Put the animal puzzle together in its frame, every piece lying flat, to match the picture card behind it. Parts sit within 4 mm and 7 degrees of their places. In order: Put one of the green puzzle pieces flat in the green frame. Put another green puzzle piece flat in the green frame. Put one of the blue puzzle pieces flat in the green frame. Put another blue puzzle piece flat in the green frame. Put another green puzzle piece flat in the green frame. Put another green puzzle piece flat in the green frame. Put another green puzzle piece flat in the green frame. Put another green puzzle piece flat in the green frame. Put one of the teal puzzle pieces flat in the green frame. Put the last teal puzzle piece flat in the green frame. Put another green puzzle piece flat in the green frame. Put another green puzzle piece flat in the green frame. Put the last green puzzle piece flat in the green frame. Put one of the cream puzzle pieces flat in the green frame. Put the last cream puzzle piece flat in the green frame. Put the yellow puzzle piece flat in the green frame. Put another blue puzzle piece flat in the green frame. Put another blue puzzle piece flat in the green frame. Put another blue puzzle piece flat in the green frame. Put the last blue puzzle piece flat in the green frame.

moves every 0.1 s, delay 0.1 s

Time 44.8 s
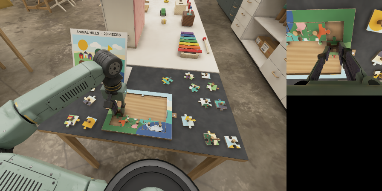C549 R474626337500600500402500518026e416574268

R497484501500499500500
R493482504500497500500
R482483511500493500500
R470487518499489500500
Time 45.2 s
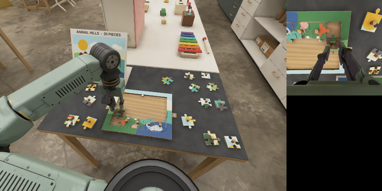C549 R473620338500600500401500516026e416571268

R459493524500485500500
R452498529500482500500
R449501530500481500500
R448501530500480500500
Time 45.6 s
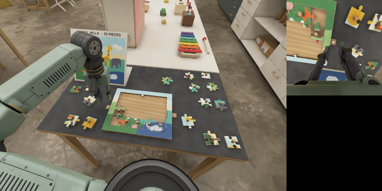C549 R456616348500600500400500494026e416569268

R447500531501480501500
R447500531501480502500
R448502531501480501500
R449503531501480501500
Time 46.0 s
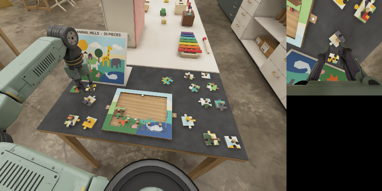C549 R433616361501600499406501465026e418568274

R456505527501483501500
R465506521501487502500
R477506513500491502500
R489504507
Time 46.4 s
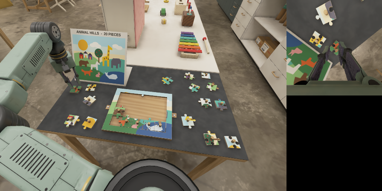C549 R414618373501600499418500442026e422569284

R497503504501499501500
hold
hold
hold
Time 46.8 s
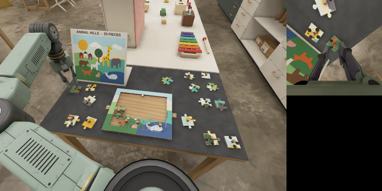C549 R411619375500600500421500439026e423569286

hold
R500506500
R500512500
R500516500
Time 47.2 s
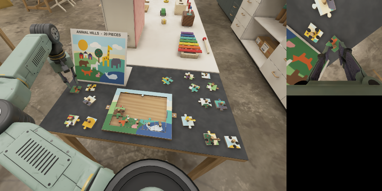C549 R411621375500600500421500439026e422570286

R500516500
R501513500
R501508500500500500474
R500504500
